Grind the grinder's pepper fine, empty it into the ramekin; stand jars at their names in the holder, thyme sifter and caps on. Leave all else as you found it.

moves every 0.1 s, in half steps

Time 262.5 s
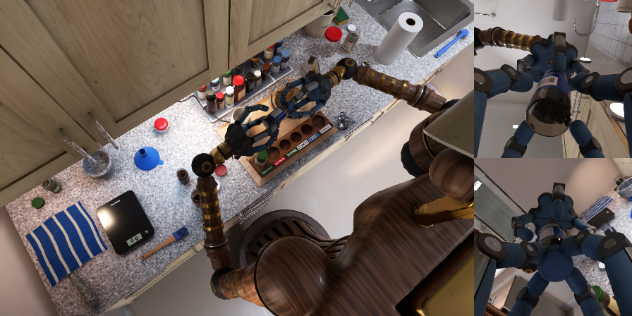C570 R549750390420500440498600502034t500474677i530497679m506527677r476503676e696743382 L530750376580500560462577551070t500545679i545500679m500455679r455500678e494792240

Ri456507470
hold
Ri456506469r538495474
hold
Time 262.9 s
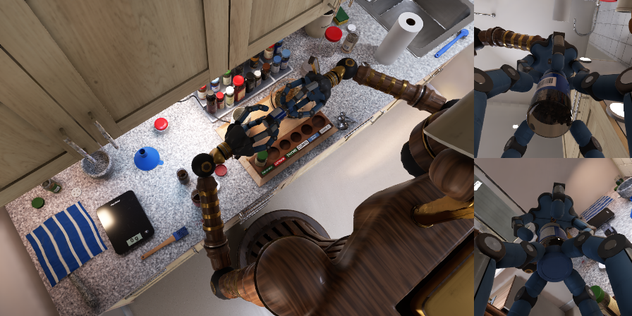C570 R549750390420500440498600502034t500474677i529499679m503528678r475501677e696743382 L530750376580500560462577551070t500545679i545500679m500455679r455500678e494792240

L498500495
R503498499 L491498490
R508498501m498459472r540497472 L483498484
R513498505503500499500 L472500475
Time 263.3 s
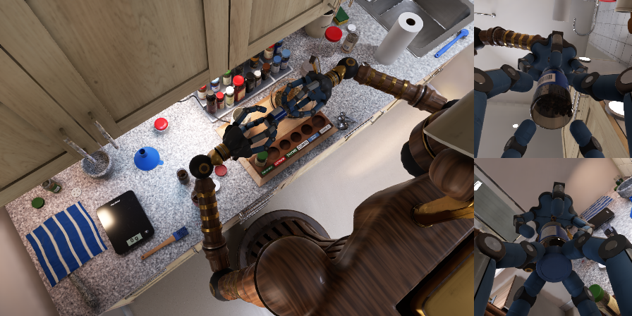C570 R550750391420500440498600503034t500474677i528500678m501528678r474500678e697743381 L528750374580500560462577551070t500545679i545500679m500455679r455500678e494792239

R520502509505500498500 L463502469499500502500
R526506511511498494500 L458504465497500503500
R530512511518496488500 L456512466493500506500t500502500i502500500m500498500r498500500
R533518510527494483500e521434528 L458524471486500512500
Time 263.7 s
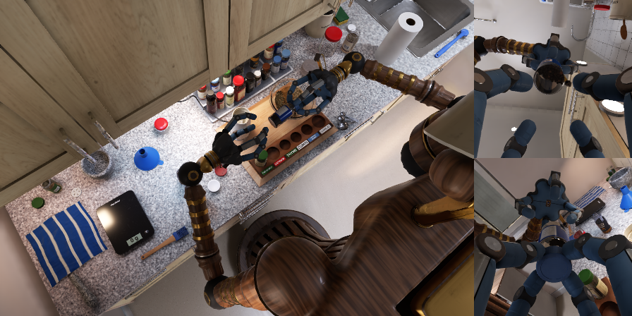C570 R557753394421512439505599513034t500474677i528500678m501528678r474500678e700738382 L518753368579505560459578547071t500546679i546500679m500455679r454500679e489790233

R534522508533492479500 L464538476477500518500
R531520504535492478500 L470548483471498522500
R527518503535492478500 L470554485467498525500
R524518504535492478500 L471554486467498527500
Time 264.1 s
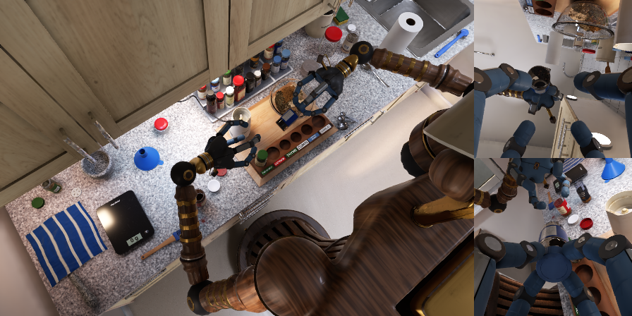C570 R563759396429540442518590539034t500474677i528500678m501528678r474500678e705721388 L511765364576532557445578529073t500547679i547500679m500454679r453500679e476784230

R523516503536492476500 L471556486466496529500
R521514502536490476500e501408533 L473556486466494529500
R519514502536488476500e493406536 L473556486469494528500
R518514499535488478500e488408534 L473556486469494528500
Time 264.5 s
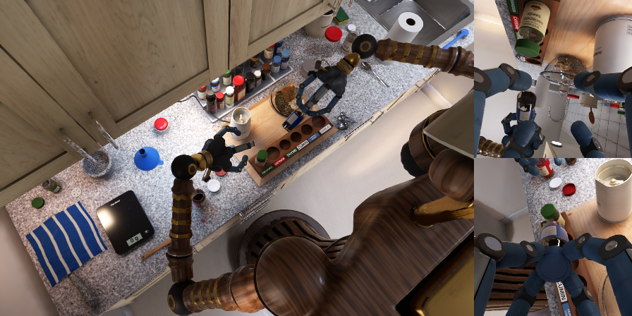C570 R568763397443566451529572563034t500474677i528500678m501528678r474500678e705702394 L505778362564560548429570508073t500547679i547500679m500454679r453500679e462775230

R518514499534488477500e481410533 L475558487468494530500
R520516500534486477500e475414533 L474556489468492530500
R520518500534484477500e469422532 L474556489470492531500
R522518500532484477500 L475556487470490531500
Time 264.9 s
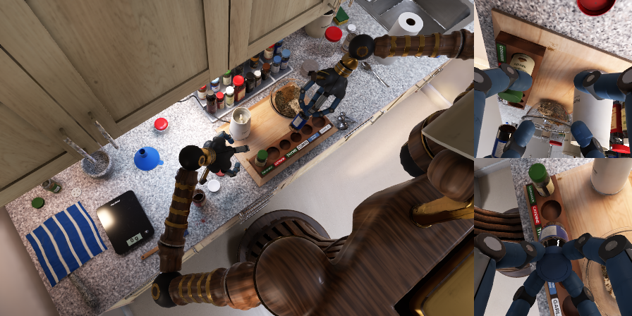C570 R573768398460585465531549582034t500474677i528500678m501528678r474500678e701683401 L499792360546582534415552489073t500547679i547500679m500454679r453500679e450767237

R524520499533482475500 L473558486471490531500
R526524500533480475500 L472558488471490531500
R528526501530480476500 L474558489471490531500
R526526505530480476500 L476558490471490531500
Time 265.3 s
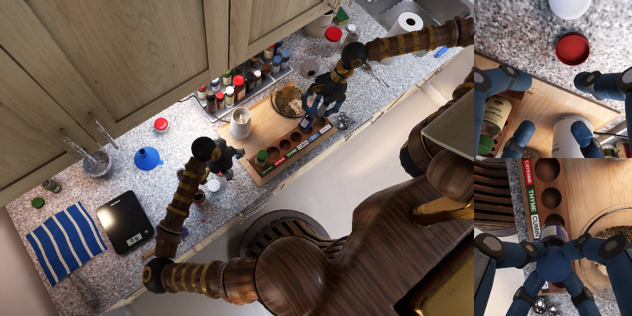C570 R580775400481596482525523594034t500474677i528500678m500528678r474500678e691669407 L492806357523596517408527473073t500547679i547500679m500454679r453500679e444762247

R524526504528482475500 L477556488473490532500
R520522504525484476500e432462538 L481552490477492529500
R516516503521488481500e441472531 L482542490481492524500
R509510499514492487500e455484524 L488528493488494517500
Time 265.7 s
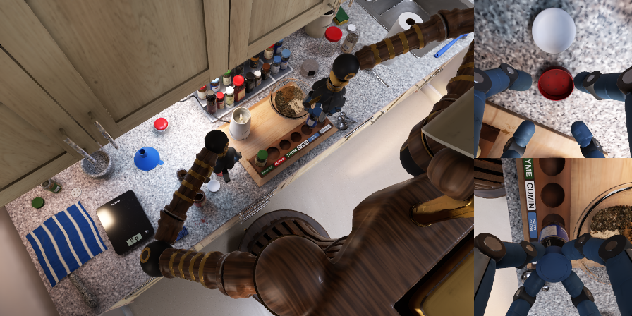C570 R584780402497600497516503599034t500474677i528500678m500528678r474500678e679661414 L487816355503600502407504464073t500547679i547500679m500454679r453500679e442758259

R505506498508496492500 L493514495493498510500
R503500499503498497500 L498506495
L502500496499500502500
hold
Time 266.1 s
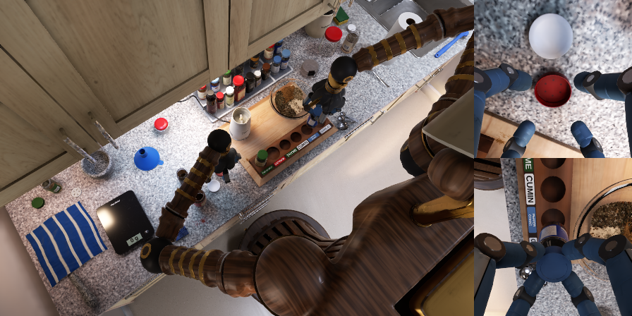C570 R585780402499600500515500599034t500474677i528500678m500528678r474500678e676660415 L487818355500600500407500464073t500547679i547500679m500454679r453500679e442757261

R500498496
L499500497
hold
Rt500527484m501459472r541498471
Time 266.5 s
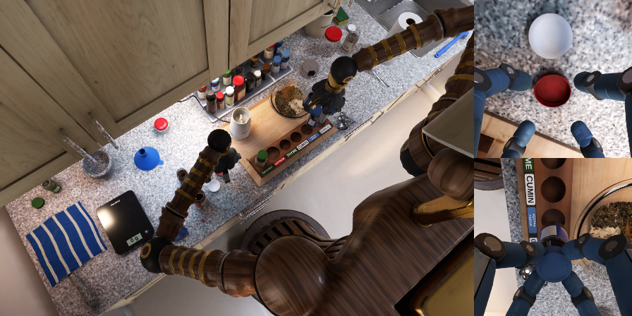C570 R585780402499600500515500599034t500474677i528500678m500528678r474500678e676660415 L486818355500600500407500464073t500547679i547500679m500454679r453500679e442757261

hold
hold
hold
hold
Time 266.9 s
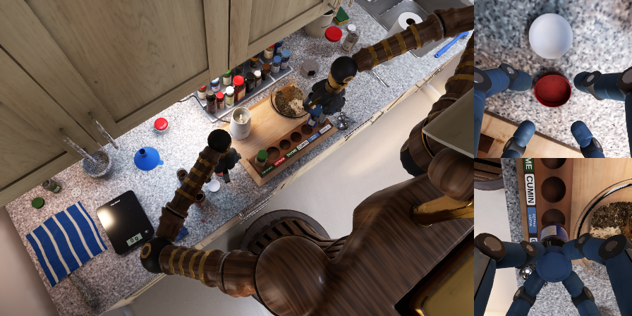C570 R585780402499600500515500599034t500474677i528500678m501528678r474500678e676660415 L486818355500600500407500464073t500547679i547500679m500454679r453500679e442757261

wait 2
R498504495
R496512494
R493522491
R492530488502500501500
